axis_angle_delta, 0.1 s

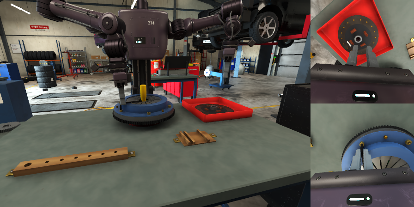R 460 -157 962, 1 5 -100, -100 -5 -1, 6. L 423 342 1048, -1 -2 -100, 80 -59 1, 20. Base. Camera 1068 -154 1135, -93 21 -29, 22 98 -1

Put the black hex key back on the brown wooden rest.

right position: 0.0 0.1 0.1; rotation: 0.01 -0.07 1.00 6.0; gripper: 0.1
left position: 0.3 -3.3 0.8; rotation: -0.33 0.18 0.93 12.4
base: 0.0 0.0 0.0
